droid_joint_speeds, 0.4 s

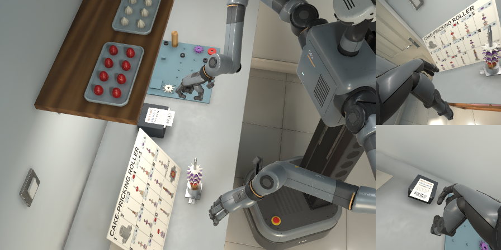R joints 69 84 -105 131 24 -61 132, 504 -245 947, 8 20 -98, 80 -59 -5, 17, tips 17 23 108, 26 70 109, 6 44 75, -13 40 66. L joints 21 93 -35 131 50 -54 61, 530 301 1049, 1 0 -100, -100 0 -1, 96, tips 17 13 122, 29 -106 123, 6 -107 125, -18 -107 121. Torso joints 737. Base. Camera 841 835 2437, -16 -53 -83, -96 28 1

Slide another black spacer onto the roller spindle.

[-0.28, 0.46, -0.02, -0.10, -0.19, 0.36, -0.02, 0.82, 0.000, 0.000, 0.000, 0.000, 0.000, 0.000, 0.000, 0.000, 0.000, 0.000, 0.000, 0.000, 0.00, 0.00, 0.00, 0.00, 0.00, 0.00, 0.00, 0.00, 0.000, 0.000, 0.000, 0.000, 0.000, 0.000, 0.000, 0.000, 0.000, 0.000, 0.000, 0.000, 0.000, 0.000, 0.000, 0.000]
